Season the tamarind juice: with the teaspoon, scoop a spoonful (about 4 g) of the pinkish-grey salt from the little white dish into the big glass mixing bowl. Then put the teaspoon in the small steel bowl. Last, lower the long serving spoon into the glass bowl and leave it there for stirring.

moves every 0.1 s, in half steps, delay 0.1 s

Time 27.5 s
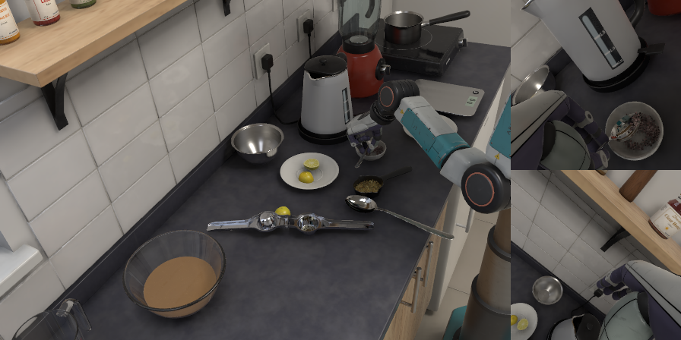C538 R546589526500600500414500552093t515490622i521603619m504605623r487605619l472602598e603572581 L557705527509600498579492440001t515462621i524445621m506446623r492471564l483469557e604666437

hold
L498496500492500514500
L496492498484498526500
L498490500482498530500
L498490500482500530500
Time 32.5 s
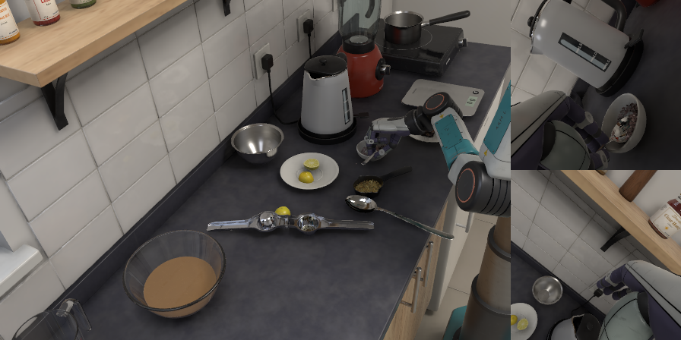C538 R546589526500600500414500552093t515490622i521603619m504605623r487605619l472602598e603572581 L562709527464592488575522438001t515462622i524446621m507446624r492471564l483469557e598664434

L490498502496492472500e482496516
L492498500500492468500
L490498500504494466500
L490500498506496466500
L490498498506496468500
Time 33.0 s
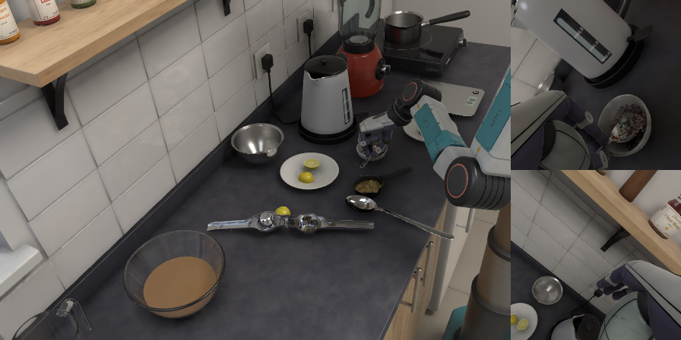C538 R546589526500600500414500552093t515490622i521603619m504605623r487605619l472602598e603572581 L560709527497599488582496443001t515462622i524446621m507446624r492471564l483469557e594663436

L490488498512498474500
L490480500518500482500
L494484500514500490500
hold
L502498500502500500500
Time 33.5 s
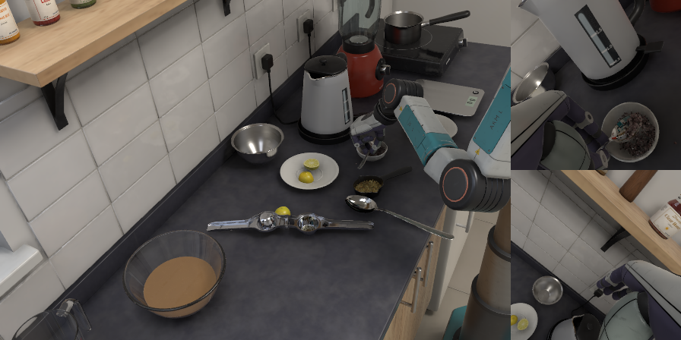C538 R546589526500600500414500552093t515490622i521603619m504605623r487605619l472602598e603572581 L559706527509600498581492442001t515462622i524446621m507446624r492471564l483469557e592662433

Lt502489496
hold
hold
hold
hold
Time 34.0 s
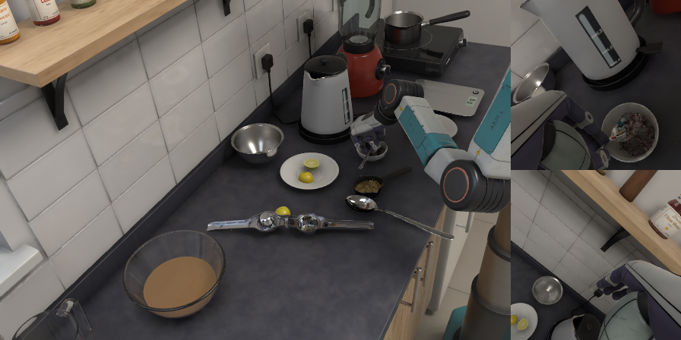C538 R546589526500600500414500552093t515490622i521603619m504605623r487605619l472602598e603572581 L559706527508600498581492442001t516462622i524446621m507446624r492471564l483469557e592662433

hold
hold
hold
L500490500
L500480498
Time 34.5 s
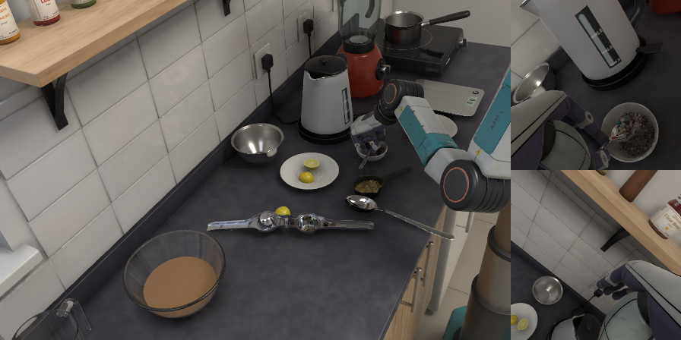C538 R546589526500600500414500552093t515490622i521603619m504605623r487605619l472602598e603572581 L559706527508600498581492442001t516462622i524446621m507446624r492471564l483469557e592662433

L490470490500498500500
L478466480
L458474460500494500500
L442484444500492500500
L432488434498490500500e472476450
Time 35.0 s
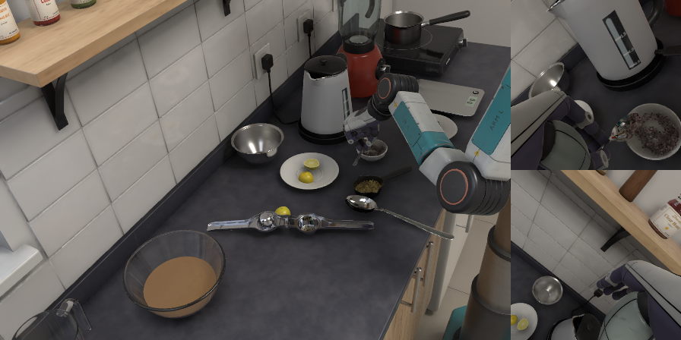C538 R546589526500600500414500552093t515490622i521603619m504605623r487605619l472602598e603572581 L550699519508600498584492446001t516462622i524446621m507446624r492471564l483469557e588659427

L428488430498490502500i499504499m498508496e472472448
L426488428500488502500e478470448
L428488428500488502500
L428488430500490502500
L426490430500490502500
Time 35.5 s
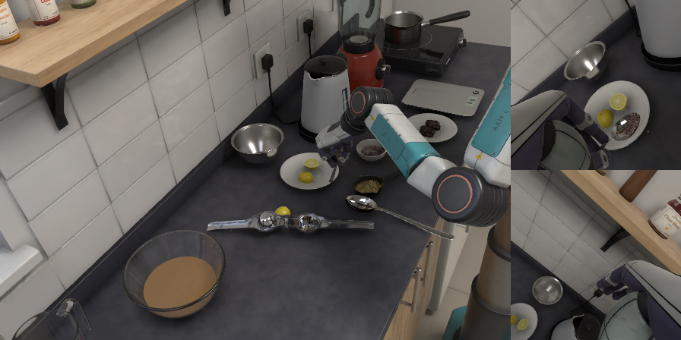C538 R546588526500600500414500552093t515490622i521603619m504605623r487605619l472602598e603572581 L530696500507600499589493455001t516462622i524445621m506447623r492471564l483469557e582651413

L426490428500490502500
L426488428498490500500
L428488430498488502500
L426488430500488502500
L428488430500490502500
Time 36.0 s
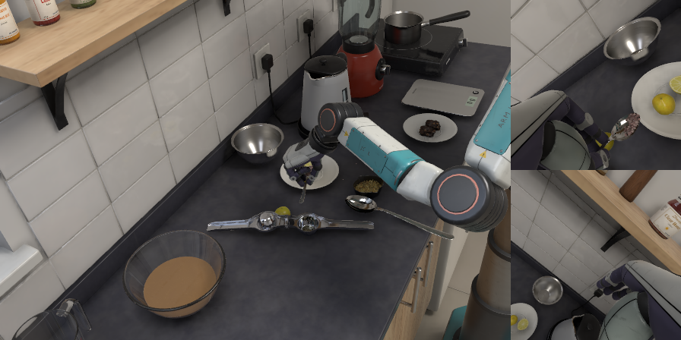C538 R546589526500600500414500552093t515490622i521603619m504605623r487605619l472602598e603572581 L510693481506600499593494464001t516462622i524445621m506447623r492471564l483469557e577643404

L426486430500490502500
L426488428500488502500t500489496i498506498m500506497
L428488428498488502500
L428488430498490502500
L428488430500490502500
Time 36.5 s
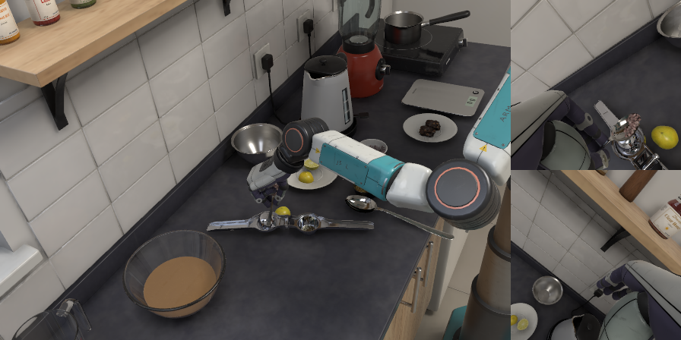C538 R546589526500600500414500552093t515490622i521603619m504605623r487605619l472602598e603572581 L489690461505600499596494474001t515462622i523445621m506447623r492471564l483469557e572636401

L426488430500490502500t500489496i500504499
L426488430500490502500
L426488430498488502500
L428488430498488502500
L428488430500490502500
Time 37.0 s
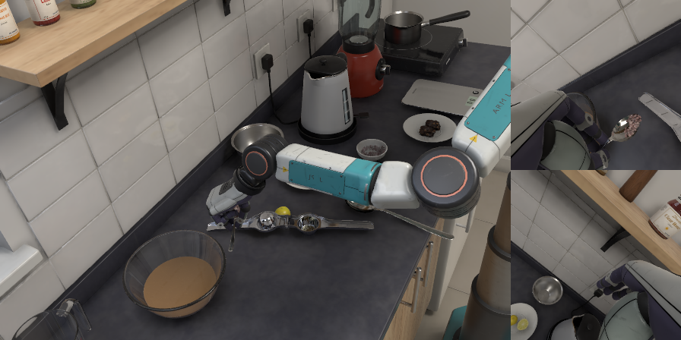C538 R546589526500600500414500552093t515490622i521603619m504605623r487605619l472602598e603572581 L467687440505600499599495485001t515462622i524445621m507447623r492471564l483469557e565631404

L428488430500490504500
L432488434496490506500
L440490444492492508500
L460492466482498514500
L480494484474502520500
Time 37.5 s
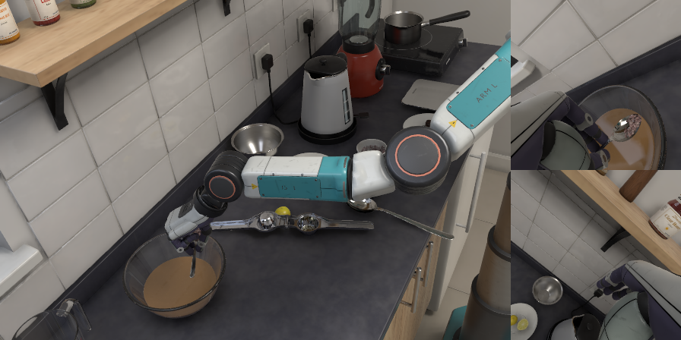C538 R546589526500600500414500552093t515490622i521603619m504605623r487605619l472602598e603572581 L451684426497600491599503490001t515462622i524445621m507447623r492471564l483469557e556626411

L492496496470506522500
L496496500470506522500
L496496502472506522500
L496498502472506522500e512510492
L496498500472506522500
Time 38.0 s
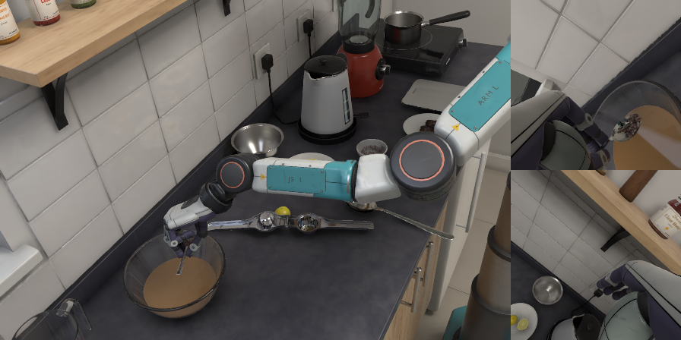C538 R546589526500600500414500552093t515490622i521603619m504605623r487605619l472602598e603572581 L448683425475590465596519482001t515462622i524445621m507447623r492471564l483469557e560629409

L498500498472506522500
L498500502470508520500
L498502504468508516500
L498502508468510514500
L498504508468510512500
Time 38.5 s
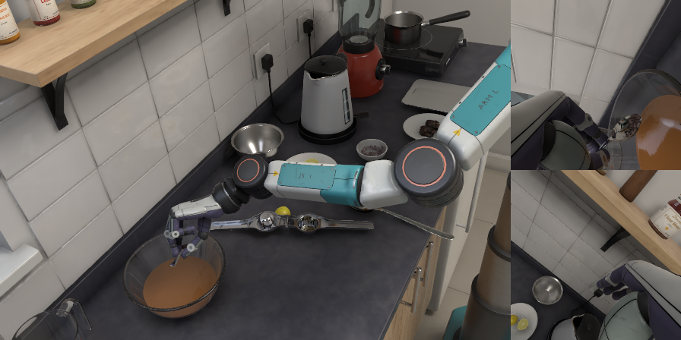C538 R546589526500600500414500552093t515490622i521603619m504605623r487605619l472602598e603572581 L447683425459574446591527469001t515462622i524445621m507447623r492471564l483469557e562634411

L500504508468512510500
L500504510468512510500
L500504510466510510500
L500506510466510508500
L500506508468512508500
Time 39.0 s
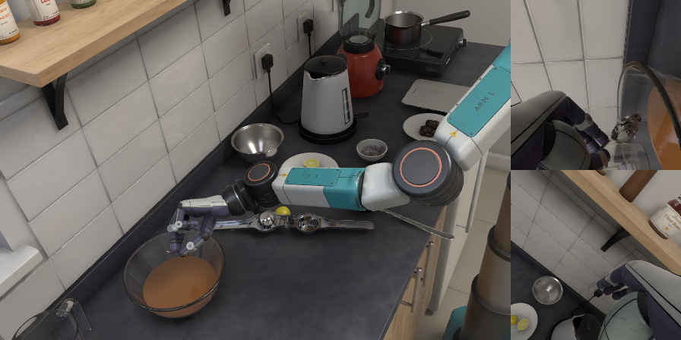C538 R546589526500600500414500552093t515490622i521603619m504605623r487605619l472602598e603572581 L446684427447550432585523452001t515462622i524445621m507447623r492471564l483469557e563637415

L500506508468512510500
L500506508470510508500
L500504508474508506500
L500500504480506506500
L500502502488504504500
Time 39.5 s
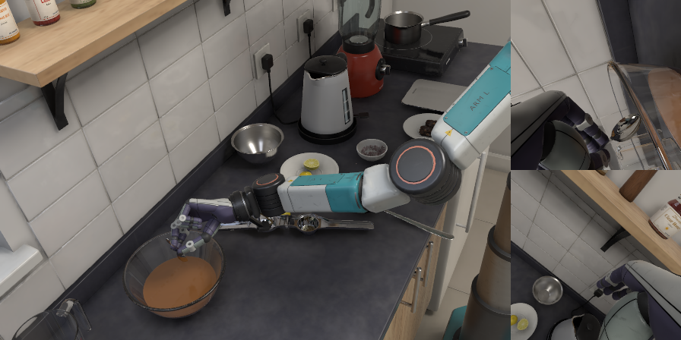C538 R546589526500600500414500552093t515490622i521603619m504605623r487605619l472602598e603572581 L446685428438528426578514439001t515462622i524445621m507447623r492471564l483469557e563639418

L500500500494502502500
hold
hold
hold
hold
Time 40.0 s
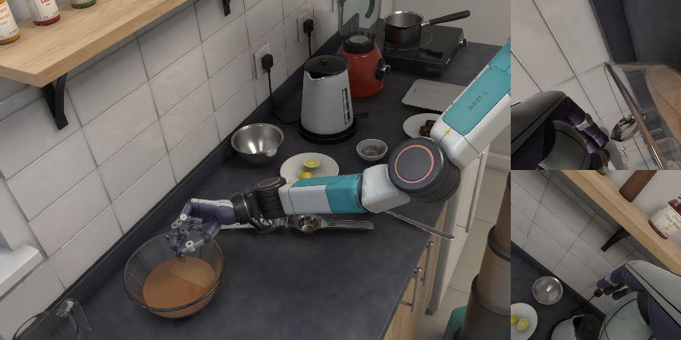C538 R546589526500600500414500552093t515490622i521603619m504605623r487605619l472602598e603572581 L446685428437525426578513438001t515462622i524445621m507447623r492471564l483469557e563639419

hold
L502488500
L502474500
L508456506
L518444516502502500500
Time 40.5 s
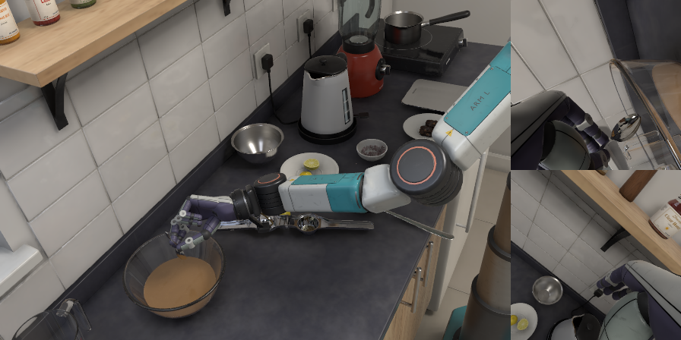C538 R546589526500600500414500552093t515490622i521603619m504605623r487605619l472602598e603572581 L446680429437525426578513438001t515462622i524445621m507447623r492471564l483469557e564638415

L542460538502504498500e516490456
L566482560502506498500e522500466
L580496572504506498500e528512478
L580496574504506500500e526516486
L580498574504506500500
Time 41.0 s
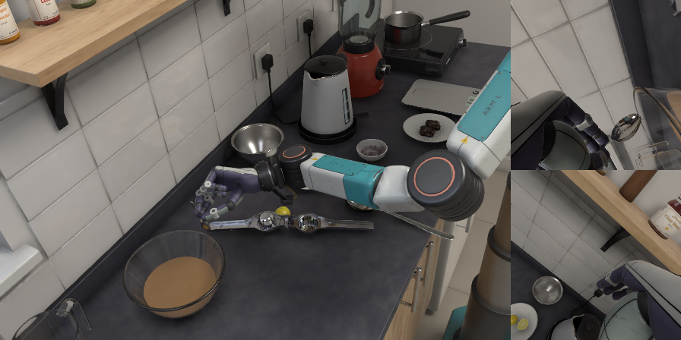C538 R546589526500600500414500552093t515490622i521603619m504605623r487605619l472602598e603572581 L465674447433529431574514434001t515462622i524445621m507447623r492471564l483469557e570639407

L580500574504506498500
L580500574504506498500
L580498574504506498500
L580498574502506498500e518522514
L580498572502506498500
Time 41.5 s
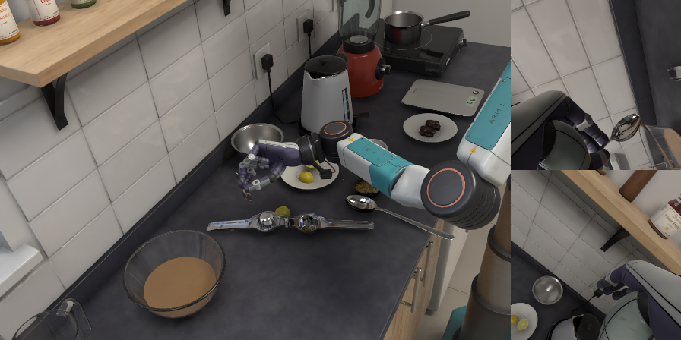C538 R546588526500600500414500552093t515490622i521603619m504605623r487605619l472602598e603572581 L485674465430532436570515430001t515462622i524445621m507447623r492471564l483469557e576645408

L578498572504506500500
L580498574504506500500
L580498574504506498500
L580498574504506498500e520528538
L580502574504508498500
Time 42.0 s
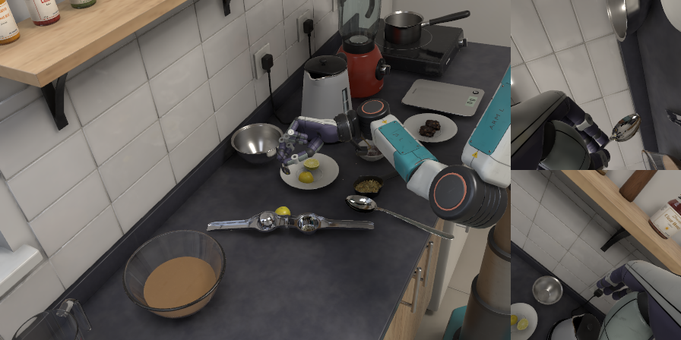C538 R546588526500600500414500552093t515490622i521603619m504605623r487605619l472602598e603572581 L507674486427536442566517427001t515462622i524445621m507447623r492471564l483469557e582653417

L578504574504508498500
L578508572504506498500
L578512572504506498500
L578520572502506498500e530526552
L578524572502506500500e530522552
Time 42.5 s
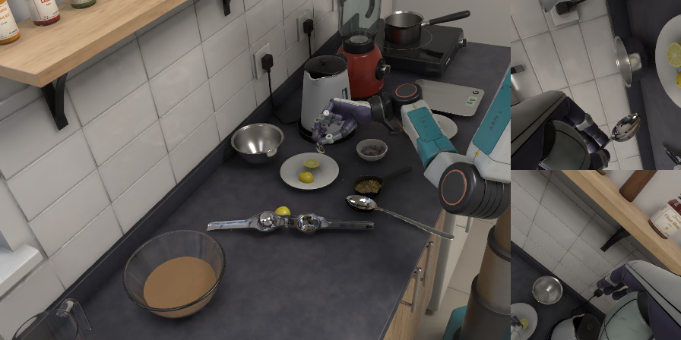C538 R546589526500600500414500552093t515490622i521603619m504605623r487605619l472602598e603572581 L529677506424539448562518423001t515462622i524445621m507447623r492471564l483469557e591661430

L576528570504506500500
L576530570504508498500
L576532570504508498500
L572532566504506498500
L558536552504504498500
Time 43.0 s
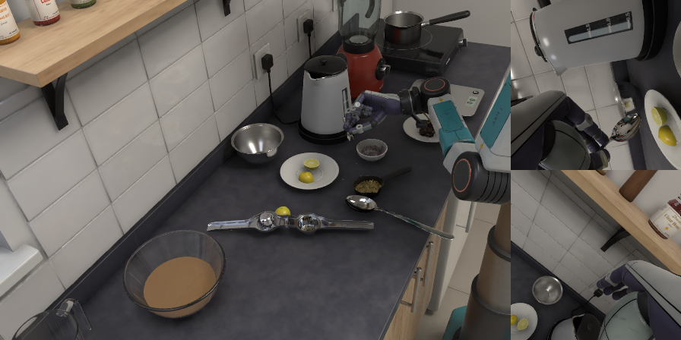C538 R546589526500600500414500552093t515490622i521603619m504605623r487605619l472602598e603572581 L549686525421541454557520420001t515462622i524445621m507447623r492471564l483469557e602666445

L540540536502504498500e518504530
L520536518e506502516
L504526504e502500506
L500514498
hold
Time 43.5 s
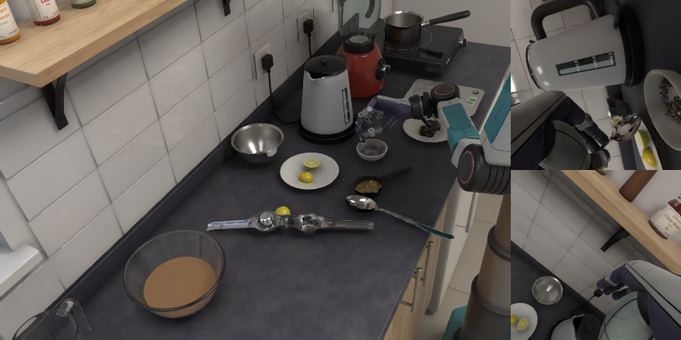C538 R546588526500600500414500552093t515490622i521603619m504605623r487605619l472602598e603572581 L555694530421542456556520420001t515462622i524445621m507447623r492471564l483469557e605667450

hold
L500500500
L500502500
L496516500
L492530500
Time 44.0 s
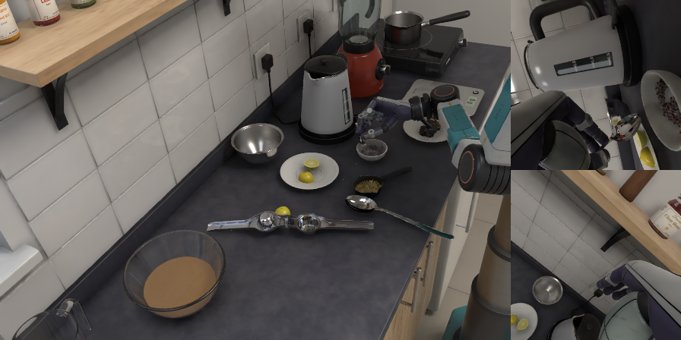C538 R546589526500600500414500552093t515490622i521603619m504605623r487605619l472602598e603572581 L554696530421543456556520420001t515462622i524445621m507447623r492471564l483469557e605667450

L494530498
L498524500502500500500
L502520502508502496500
L502518502516504492500
L502516500520504488500
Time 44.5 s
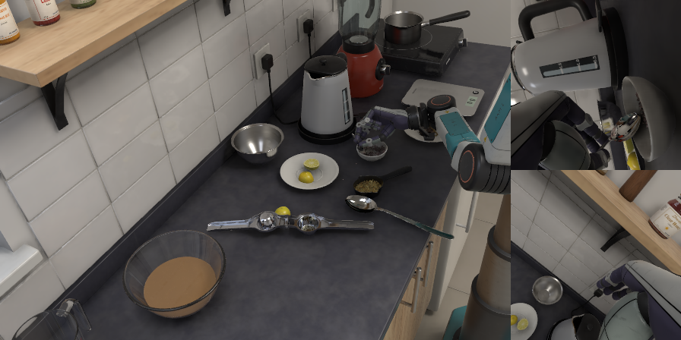C538 R546589526500600500414500552093t515490622i521603619m504605623r487605619l472602598e603572581 L554703530422547459556524420001t515462622i524446621m507447623r492471564l483469557e605667449

L502512502522504486500
L502508504526506490500
L504506504526508494500
L504504502526508498500
L506504502526510502500
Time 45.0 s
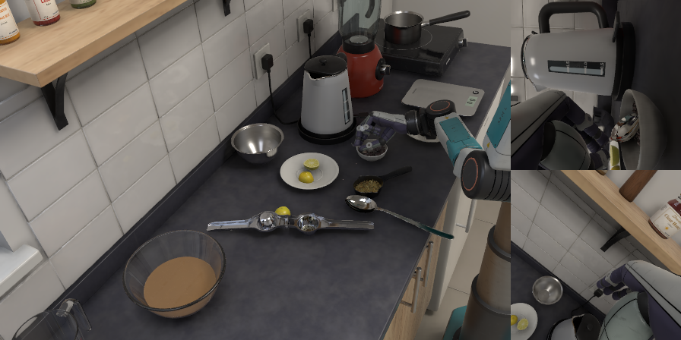C538 R546589526500600500414500552093t515490622i521603619m504605623r487605619l472602598e603572581 L554706532424561477553537424001t515462622i524446621m507447623r492471564l483469557e605667443

L510506500524514506500
L514508498520518506500
L516508494516522506500
L516504492514524506500e476490462
L516504492512522506500e476488464
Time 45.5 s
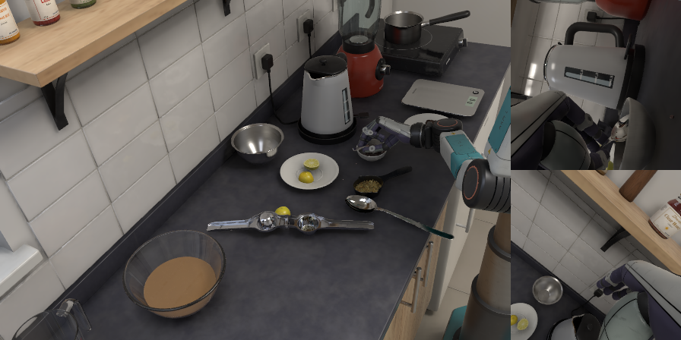C538 R546589526500600500414500552093t515490622i521603619m504605623r487605619l472602598e603572581 L558707532419559504536555424001t515462622i524446621m507447623r492471564l483469557e601665434

L516502492510520504500
L518502488508510500500
L518500482508498498500
L518500480506490496500
L514498480504486494500
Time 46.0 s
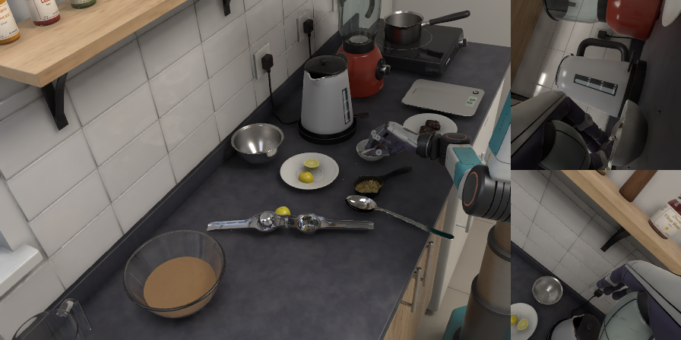C538 R546589526500600500414500552093t515490622i521603619m504605623r487605619l472602598e603572581 L562708529420559511533559427001t515462622i524446621m507447623r492471564l483469557e601664428

L508500482506488486500
L500500484510494478500
L496500486512498474500
L492500488512500474500
L492500490510500474500
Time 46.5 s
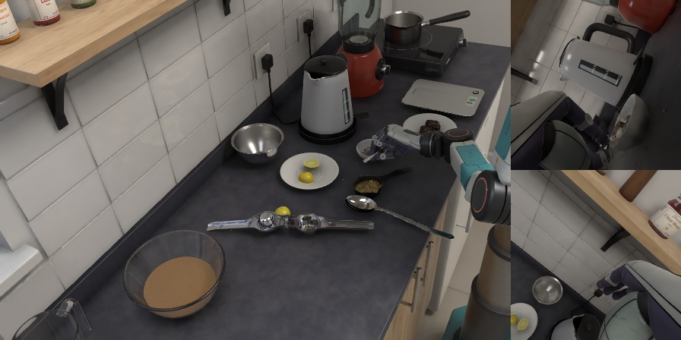C538 R546589526500600500414500552093t515490622i521603619m504605623r487605619l472602598e603572581 L563709525432572513549557434001t515462622i524446621m507447623r492471564l483469557e602663423

L492500492506498474500
L496500500498492478500
L500500506488488482500e500508524
L506498512482484486500
L506496512480484488500
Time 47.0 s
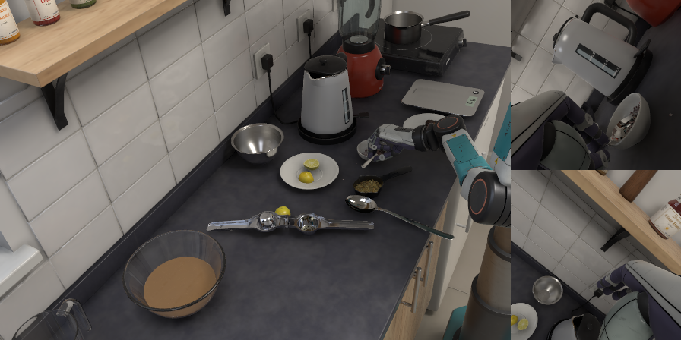C538 R546589526500600500414500552093t515490622i521603619m504605623r487605619l472602598e603572581 L563709525447585503565543437001t515462622i524446621m507447623r492471564l483469557e602664425

L504494512480484486500
L502490510482484484500
L498490510484486480500
L494492510486490476500
L492496508494492472500
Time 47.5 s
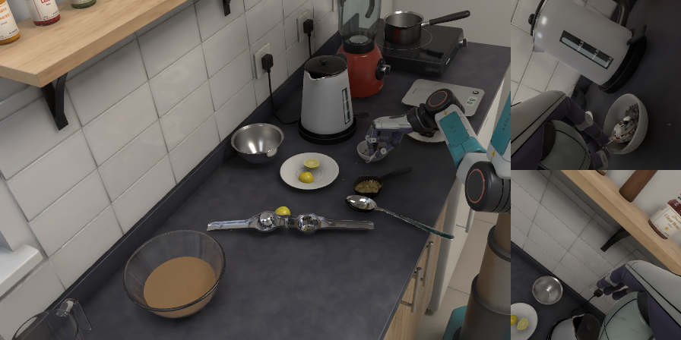C538 R546588526500600500414500552093t515490622i521603619m504605623r487605619l472602598e603572581 L563708527463591483578520441001t515462622i524446621m507447623r492471564l483469557e604666437

L490498502502492470500
L490500498506492468500
L490502496508494466500e482496498
L490502496510494466500e480494494
L490500498512496468500
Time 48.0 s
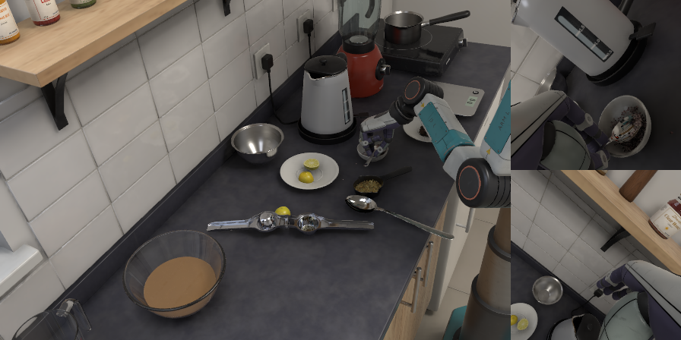C538 R546588526500600500414500552093t515490622i521603619m504605623r487605619l472602598e603572581 L561709527497599487585496447001t515462622i524446621m507447623r492471564l483469557e600666438

L490492498516498474500
L490482498520500480500
L496486500514500490500
L500494500506500498500
hold
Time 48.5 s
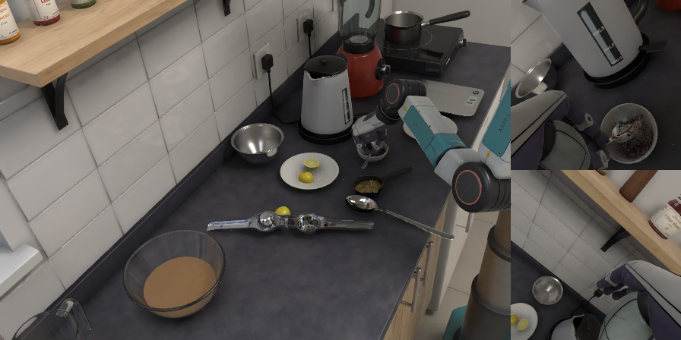C538 R546589526500600500414500552093t515490622i521603619m504605623r487605619l472602598e603572581 L560706527509600498584492446001t515462622i524446621m507447623r492471564l483469557e599665435

hold
hold
hold
L500492498504500502500
L500482498510498504500
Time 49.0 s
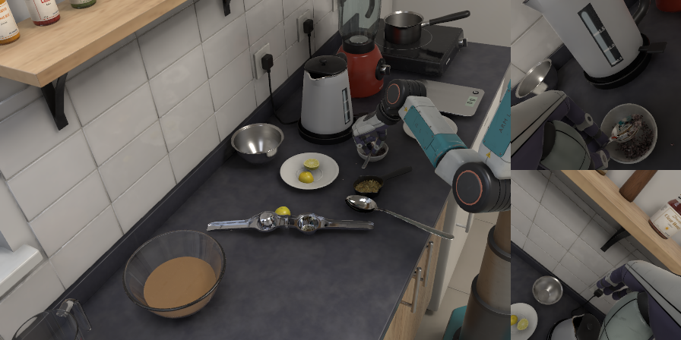C538 R546589526500600500414500552093t515490622i521603619m504605623r487605619l472602598e603572581 L560706527508600500584493446001t515462622i524446621m507447623r492471564l483469557e599665434

L498470492518498506500
L492460486520498508500
L472462466514496506500
L448466448508492502500
L434470438504490500500
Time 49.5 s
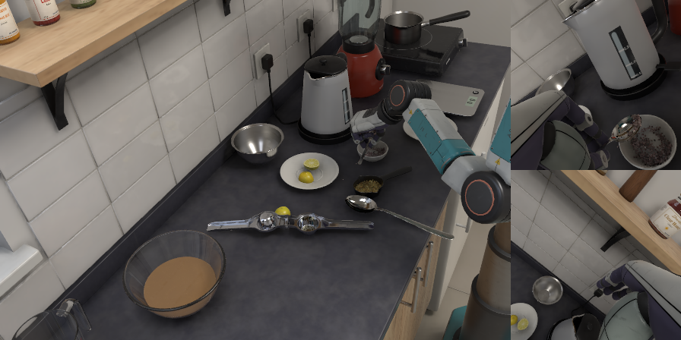C538 R546588526500600500414500552093t515490622i521603619m504605623r487605619l472602598e603572581 L554697520503599513586504450001t515462622i524446621m507447623r492471564l483469557e599662423

L430470434500492500500e464472450
L430470432498492500500e462470450
L428470432500490500500e466468454
L428474432500490500500
L428478432500490502500
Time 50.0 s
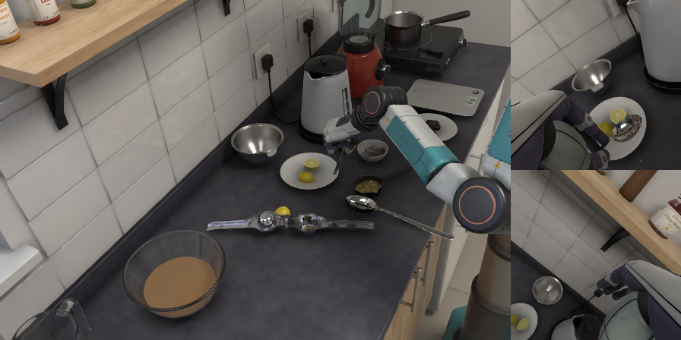C538 R546588526500600500414500552093t515490622i521603619m504605623r487605619l472602598e603572581 L534689502502599514590504457001t515462622i524446621m507447623r492471564l483469557e590654410

L426482430500490502500
L426486430500490500500
L426492430500490500500
L426496430498490500500
L428498430498490500500
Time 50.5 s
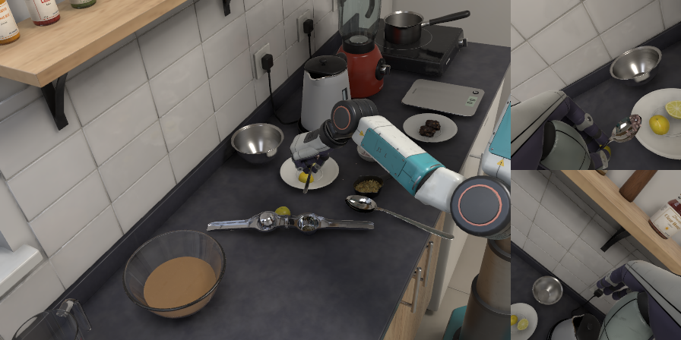C538 R546589526500600500414500552093t515490622i521603619m504605623r487605619l472602598e603572581 L513686483501599513594504466001t515462622i524446621m507447623r492471564l483469557e584645401

L426498430500490502500
L426500428500490502500
L426500428500490500500
L428500430500490500500
L426498430500490500500
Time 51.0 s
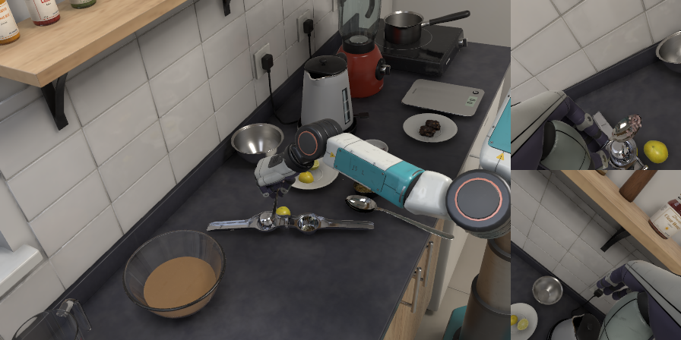C538 R546589526500600500414500552093t515490622i521603619m504605623r487605619l472602598e603572581 L492686464499599513597504475001t515462622i524446621m507447623r492471564l483469557e579638397

L426498430500490500500
L426498430500490502500
L428500430500490502500
L428498430498490500500
L426498430498490500500
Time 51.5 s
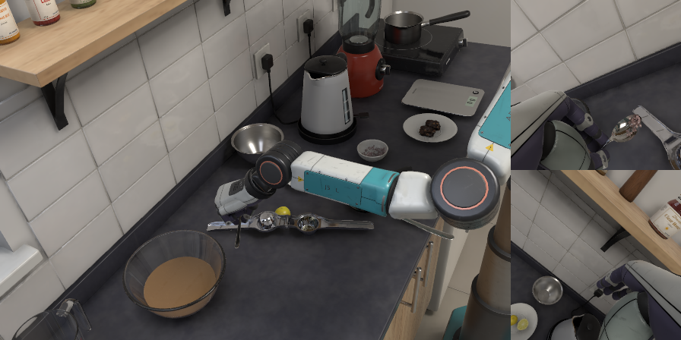C538 R546589526500600500414500552093t515490622i521603619m504605623r487605619l472602598e603572581 L472686445499599513599504484001t515462622i524446621m507447623r492471564l483469557e571633399

L426498430500490502500
L428500432500490502500
L434498436496492502500
L448496454486496508500
L464496472476498512500
